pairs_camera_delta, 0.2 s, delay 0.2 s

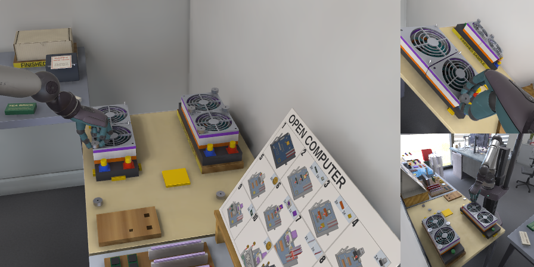R -297 25 1331, -3 84 54, 87 -25 43, 16, tips 15 31 125, 24 61 126, 6 63 125, -10 43 56, -22 42 51. Base. Camera 848, 2 -84 -54

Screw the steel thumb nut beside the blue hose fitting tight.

position x=+1 y=-1 z=+0 rotation rx=-1.0 ry=+32.3 rz=+20.4 grip=-15 thumb thumb_x=+4 thumb_y=+21 thumb_z=-7 index index_x=-2 index_y=-11 index_z=-3 middle middle_x=+0 middle_y=-9 middle_z=-3 ring ring_x=+0 ring_y=+0 ring_z=-1 little little_x=+1 little_y=-1 little_z=+1 | base forward=+0 left=+0 turn_left=+0.0
